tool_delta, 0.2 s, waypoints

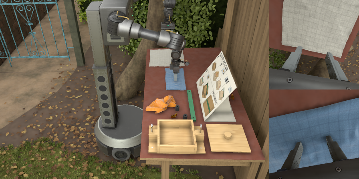R 248 1151 1694, 0 100 0, -6 0 -100, 54. L 226 996 2090, 0 100 0, -100 0 7, 54. Base. Camera 1968, -3 59 80, 100 5 0

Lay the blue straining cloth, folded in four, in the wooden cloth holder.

R500500503500500500500 B500500500
